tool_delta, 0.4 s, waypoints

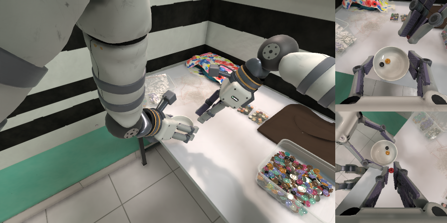R 107 338 355, -49 86 13, 31 3 95, 12. L 39 377 353, 53 64 55, 72 0 -70, 82. Camera 466, 0 67 74, 100 0 0

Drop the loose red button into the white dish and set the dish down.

R486507491506528487497 L528542532497500502497
